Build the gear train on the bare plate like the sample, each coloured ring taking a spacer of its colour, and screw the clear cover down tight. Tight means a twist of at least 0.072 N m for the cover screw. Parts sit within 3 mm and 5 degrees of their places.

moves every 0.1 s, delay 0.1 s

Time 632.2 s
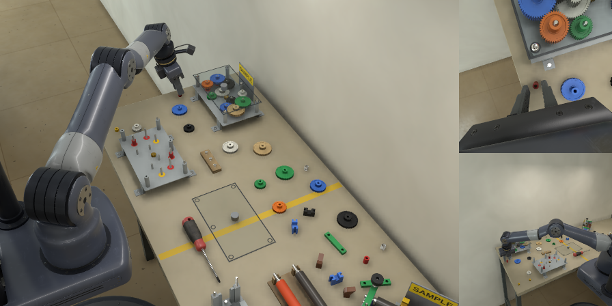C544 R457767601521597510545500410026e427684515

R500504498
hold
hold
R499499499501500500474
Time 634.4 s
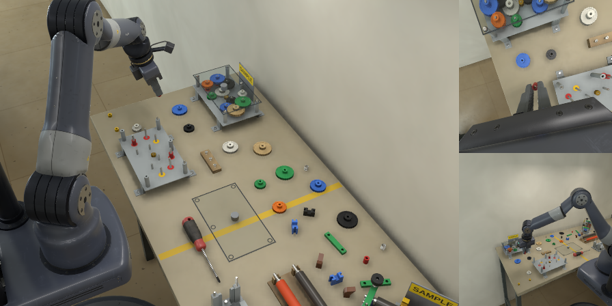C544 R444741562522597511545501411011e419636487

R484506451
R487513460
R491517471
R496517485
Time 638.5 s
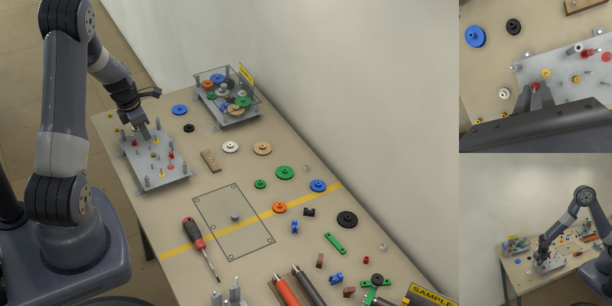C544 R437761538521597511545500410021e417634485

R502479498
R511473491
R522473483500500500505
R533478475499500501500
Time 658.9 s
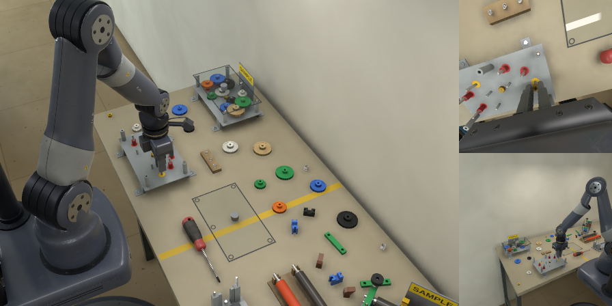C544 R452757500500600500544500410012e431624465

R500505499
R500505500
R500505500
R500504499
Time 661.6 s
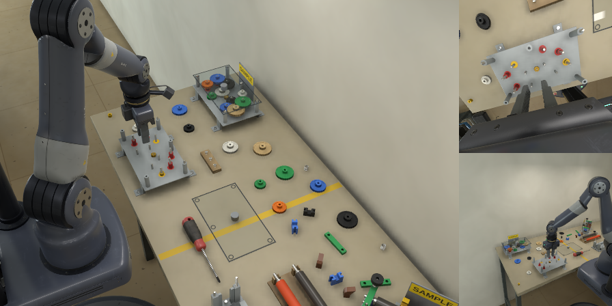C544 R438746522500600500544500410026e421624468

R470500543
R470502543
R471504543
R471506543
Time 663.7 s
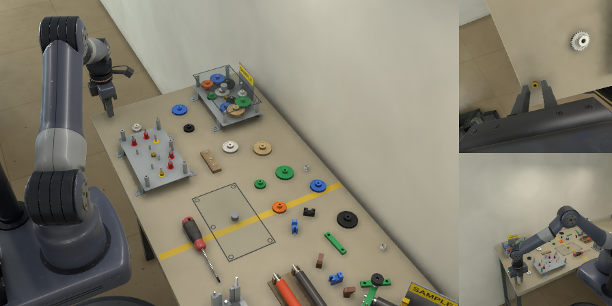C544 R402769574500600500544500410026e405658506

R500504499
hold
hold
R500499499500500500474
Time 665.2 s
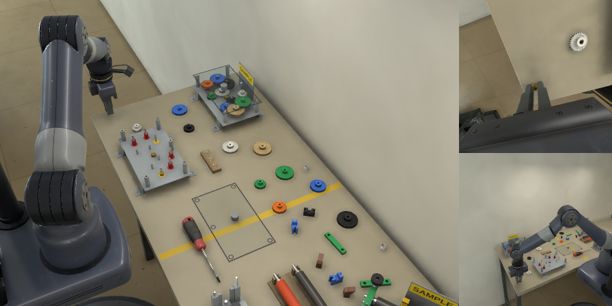C544 R402766573500600500544500410011e405657506

R518465482
R525468476
R530474471
R532479469
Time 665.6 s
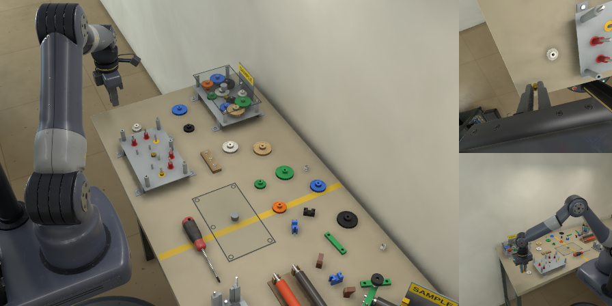C544 R412751565500600500544501410011e409645497

R534485467
R535489467
R536492467
R536496466
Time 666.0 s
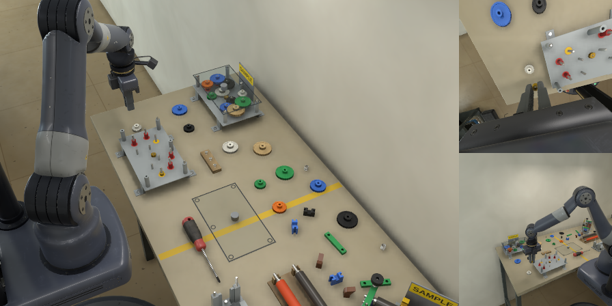C544 R427745551500600500544500410011e416635486

R535502467
R533508468
R525514476
R517518484
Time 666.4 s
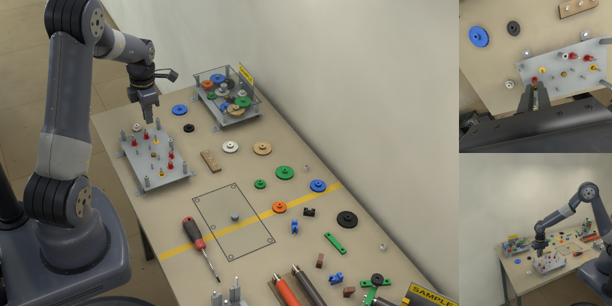C544 R442747537500600500544500410011e423630479

R508517492
R502512496
R500506499
hold
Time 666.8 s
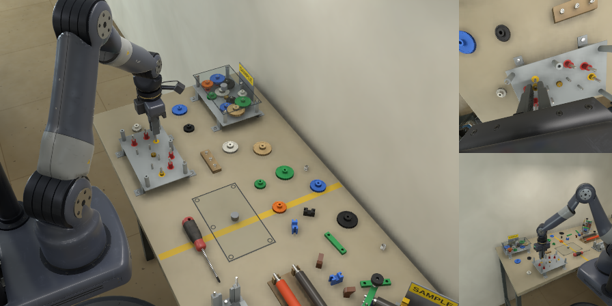C544 R445754534500600500544500410011e426632480

hold
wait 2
R500501499
R500503499
R500504499
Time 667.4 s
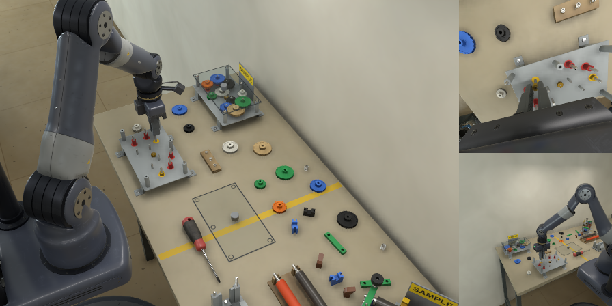C544 R445755534500600500544500410011e427632481

R500504499
R500504499
R500505499
R500506499
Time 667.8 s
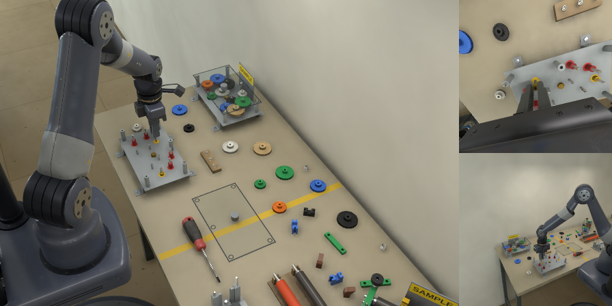C544 R445757534500600500544500410011e427633482

R500505499
R500504499
R500504499
R500505499
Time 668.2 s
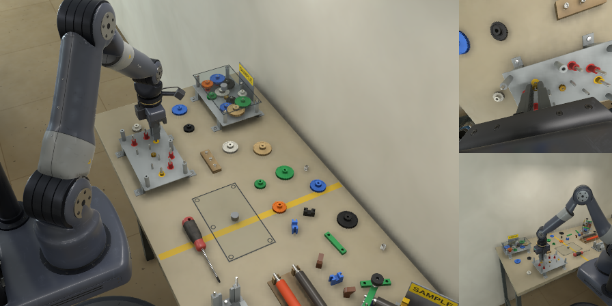C544 R445759534500600500544500410011e427635483

R500505499
R500504499
R500504499
R500505499
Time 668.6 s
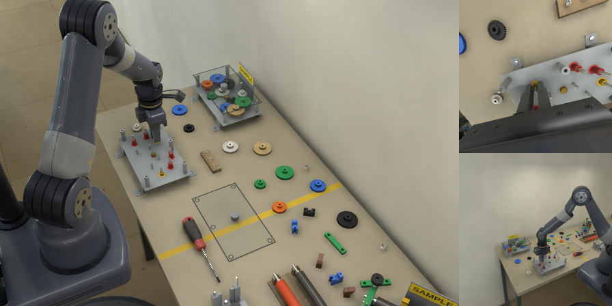C544 R445761534500600500544500410011e428636485

R500504499
hold
hold
R500499499500500500510
hold
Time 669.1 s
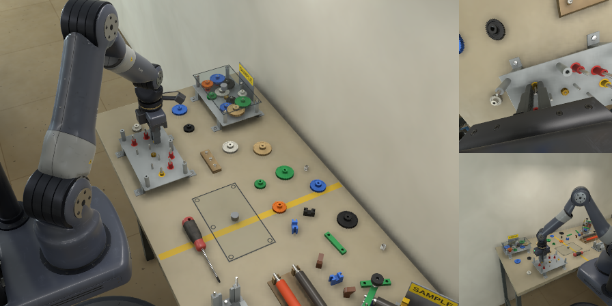C544 R445763534500600500544500410011e428637486

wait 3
R500499499
hold
hold
R500489499
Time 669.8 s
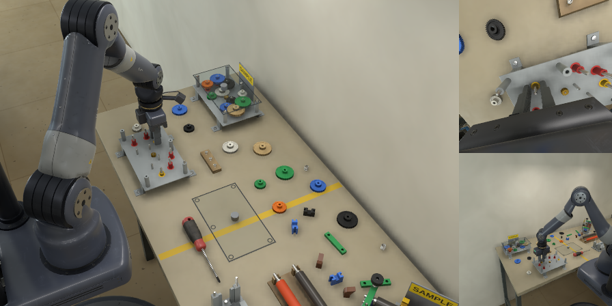C544 R445763534500600500544500410021e428637486

R501478500
R506469505
R513466512500500500507
R525476524
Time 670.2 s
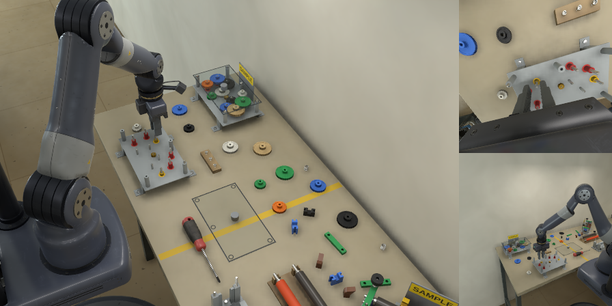C544 R446752536500600500544500410021e427633481

R534493533
R538509537
R536519534
R526525525
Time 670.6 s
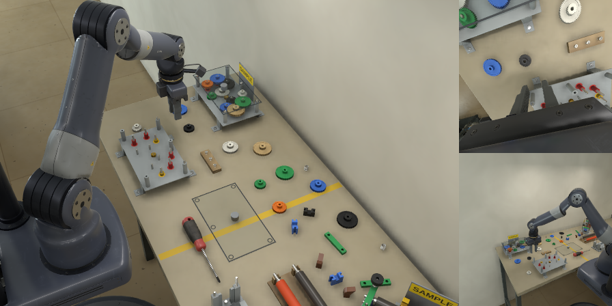C544 R461751551500600499544499410028e433640487

R516527516
R508521507
R503513501
R500506499
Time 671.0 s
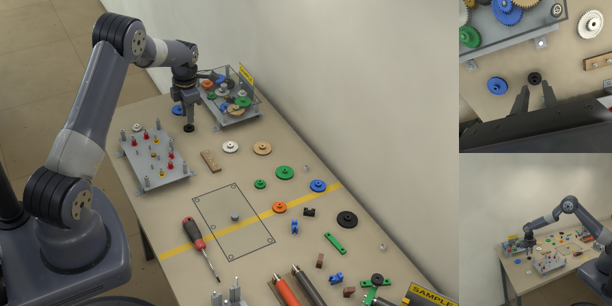C544 R468761557500600499544499410028e439651496

R499502499
hold
hold
hold
hold
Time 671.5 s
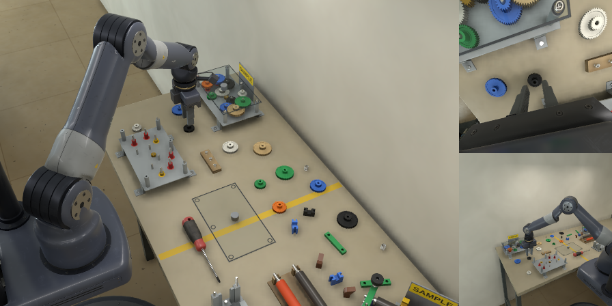C544 R467763557500600500544500410028e440652496

hold
hold
R499498499
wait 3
R500506499
R500513500
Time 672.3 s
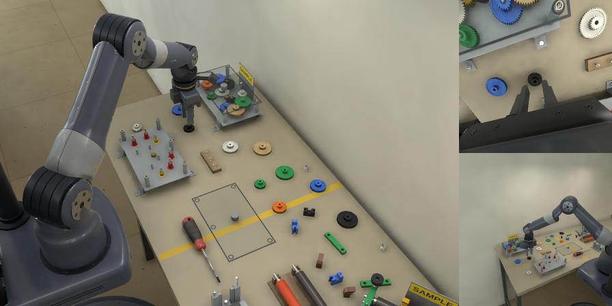C544 R467763557500600500544500410028e439652496

R500514500
R500512499
R500508499
R500504499
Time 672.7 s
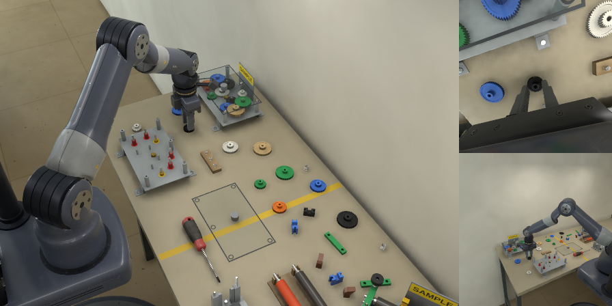C544 R467769557500600500544500410028e440655498

hold
hold
R499499498500500500472
hold
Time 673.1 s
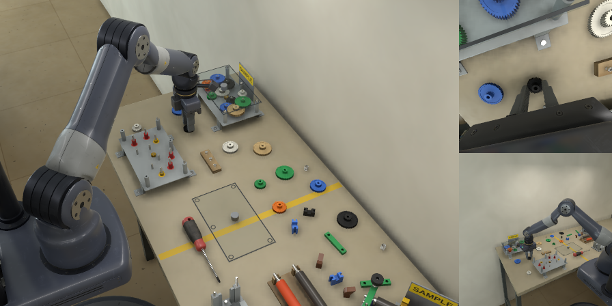C544 R467770557500600500544500410028e441656499

hold
hold
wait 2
R500490499
R499480498
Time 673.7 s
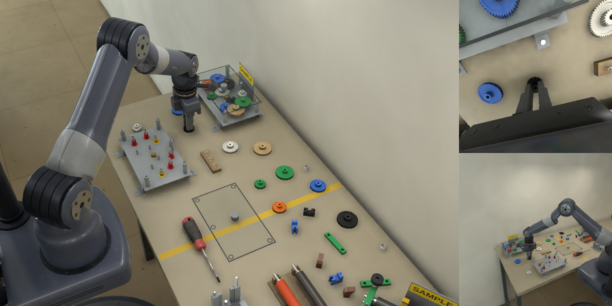C544 R467770557500600500544500410013e440656499

R497470492
R494463485
R489463475
R485467466
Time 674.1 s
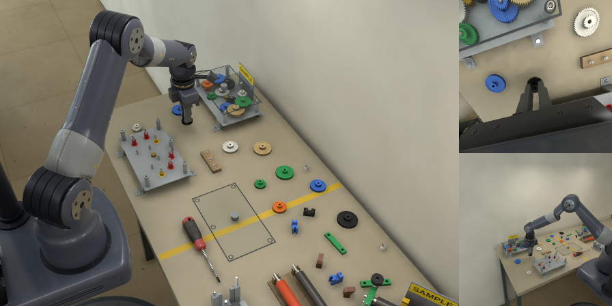C544 R466758554500600500544500410013e438647493

R483473461
R482479457
R481486455
R480491453
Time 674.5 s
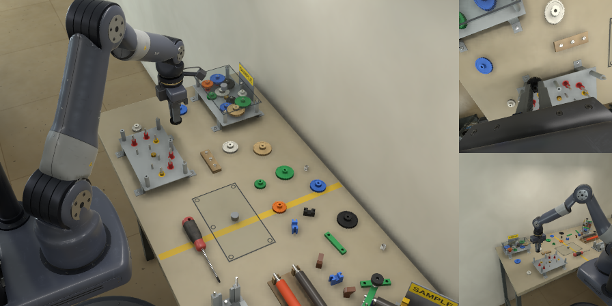C544 R459746538500600500544500410013e432632479

R480499454
R481508457
R487517470
R494523484
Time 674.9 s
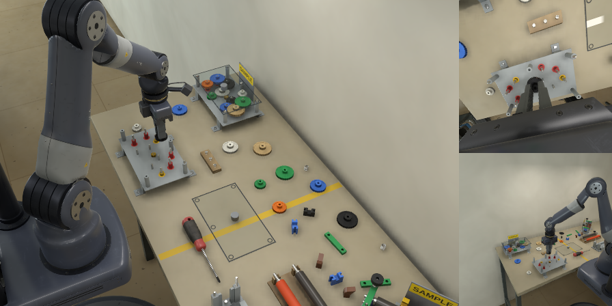C544 R450746518500600500544500410013e427624467

R498521494
R499513498
R500506499
hold
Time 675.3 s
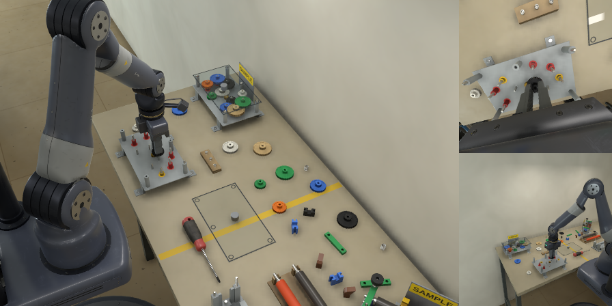C544 R448754515500600500544500410013e428626470

hold
hold
R500500500
R500501500
R500502500
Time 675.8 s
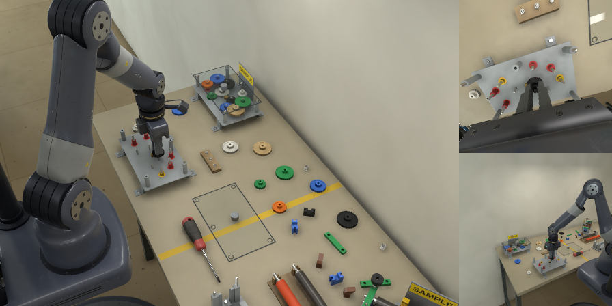C544 R449755515500600500544500410013e428626471

R500504500
R500505499
R500505499
R500505499
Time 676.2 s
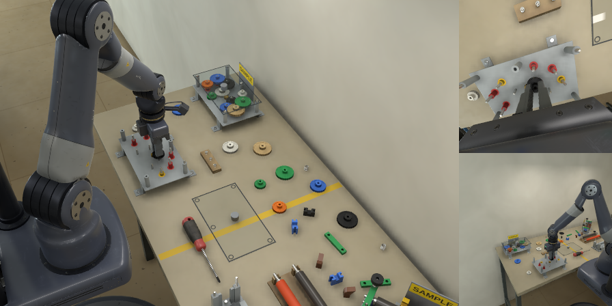C544 R448757515500600499544499410013e429627472

R500505499
R500505499
R500505499
R500505499
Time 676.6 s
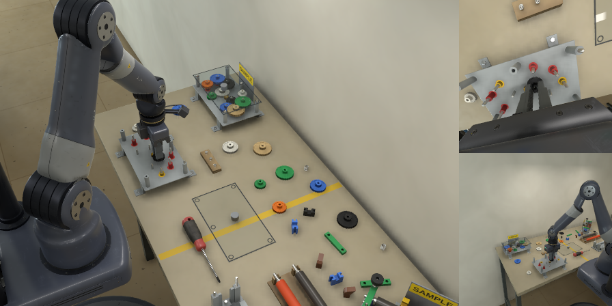C544 R448759515500600500544500410013e430629474

R500505500
R500504500
hold
hold
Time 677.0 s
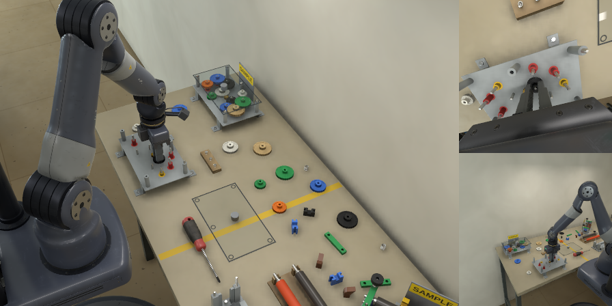C544 R448761515500600499544499410013e430630475

R500499500501500500510
hold
hold
hold
hold
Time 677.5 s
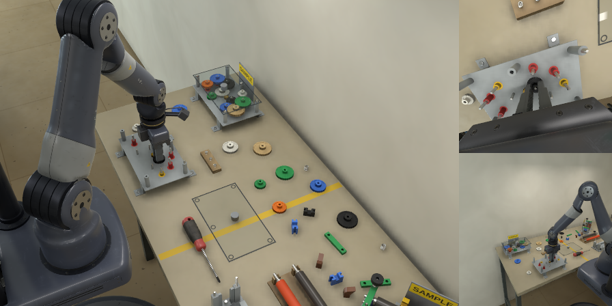C544 R448761515500600500544500410014e430630475

R500499499
hold
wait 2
R500490499
R502480500
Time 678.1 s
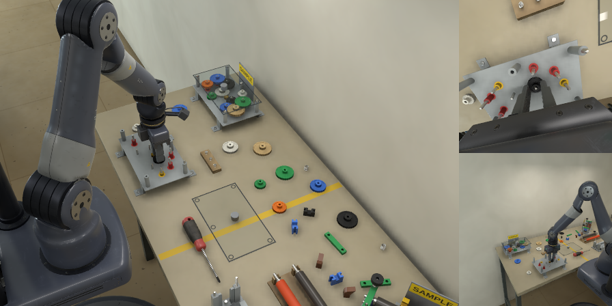C544 R448761515500600500544500410023e430630475

R511473503
R522472507500500500509
R534478513
R544488517
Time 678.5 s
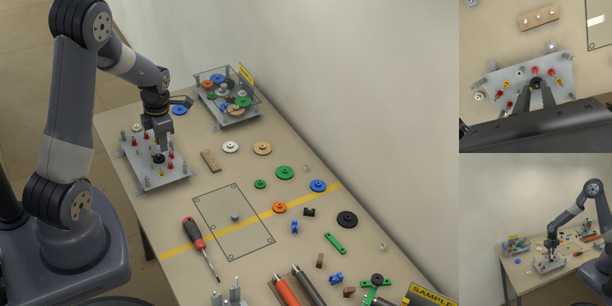C544 R453750517500600500544500410026e429626469

R548496518
R549501518
R548505518500500500500
R548508518
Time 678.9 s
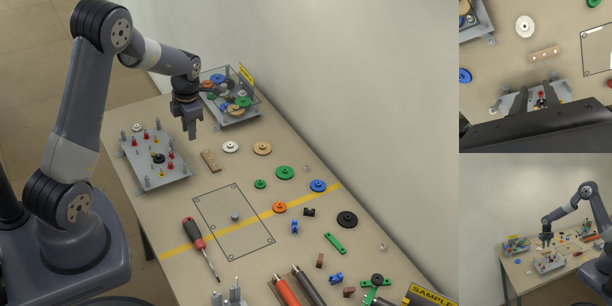C544 R474748525500600500545500410032e439631473

R547514518
R543519516
R532522512
R521523508
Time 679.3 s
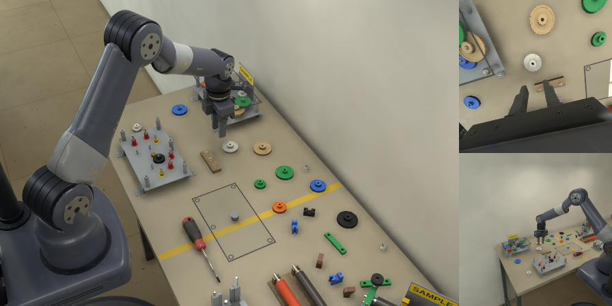C544 R494754533499600499545500410032e452644481

R510519504
R503512500
R500505499
hold
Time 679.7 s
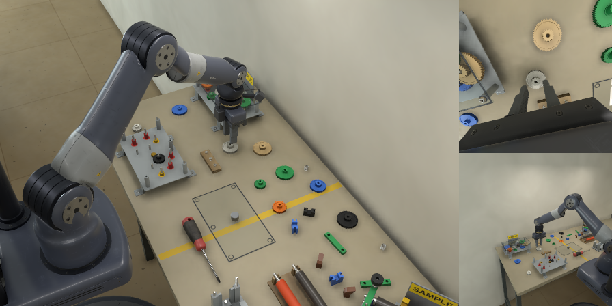C544 R500762535500600500545500410032e457651485

hold
hold
R499505498
R499511497
R499513498
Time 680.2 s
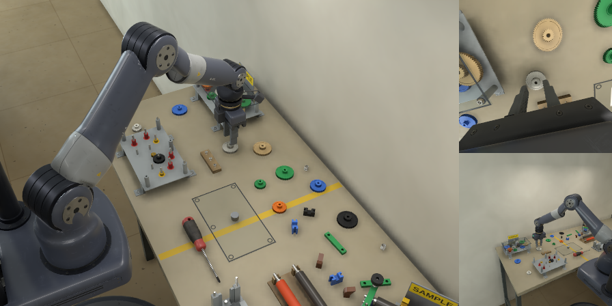C544 R500764535500600500545500410032e457652485

R499511499
R499507499
R500503499
R500501499
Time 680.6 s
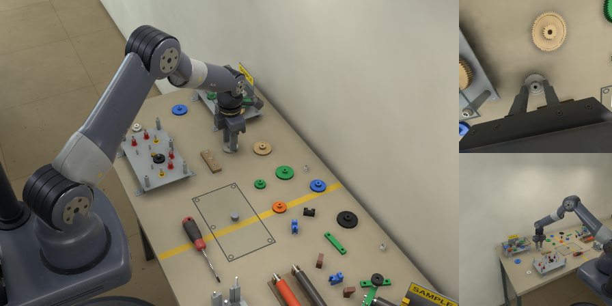C544 R500769535500600500544500410032e458655487

hold
hold
R499499498500500500468
hold
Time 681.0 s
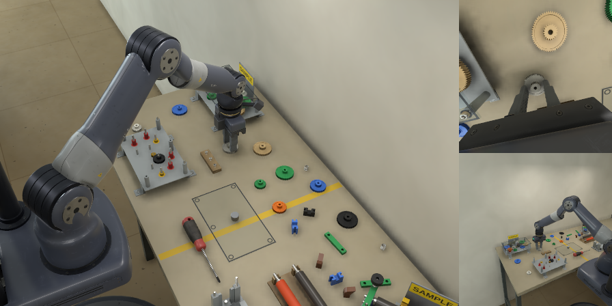C544 R500770535500600500545500410032e459655487

hold
hold
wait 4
R500489499
R498479499
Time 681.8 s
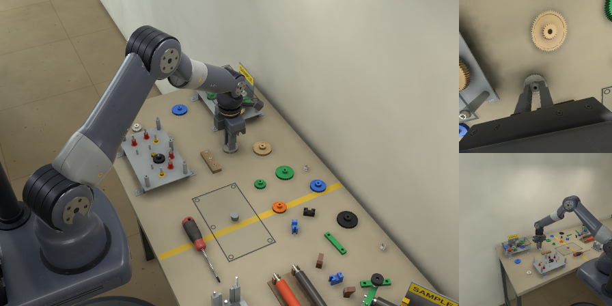C544 R500770535500600500545500410018e458655487

R491469498
R482463496
R472463494
R462468493
